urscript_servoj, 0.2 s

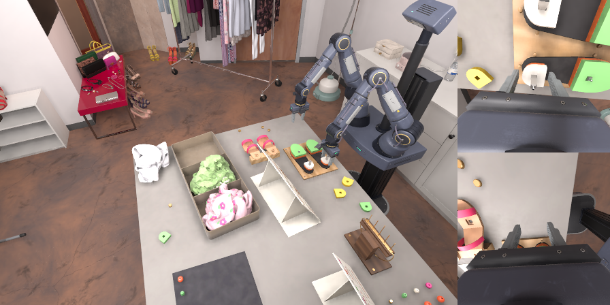R joints -5 23 -17 114 -20 41 96, 403 -279 127, 0 0 -100, -100 1 0, 55. L joints -62 60 -50 114 41 37 -10, 383 49 63, -1 0 -100, 0 -100 0, 62. Torso joints 557. Base. Camera 1191 900 1241, -17 -68 -71, -95 31 -7
servoj([-0.0943, 0.4070, -0.2923, 1.9903, -0.3505, 0.7241, 1.6726]) # right
rq_move(127) # right
servoj([-1.0798, 1.0457, -0.8650, 1.9825, 0.7210, 0.6504, -0.1686]) # left
rq_move(112) # left
set_torso([0.557])
set_base([0.000, 0.000, 0.0000])

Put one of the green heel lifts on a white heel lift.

servoj([-1.1086, 1.0170, -0.8994, 1.9814, 0.6908, 0.6895, -0.1473]) # left
set_base([0.000, 0.000, 0.0001])
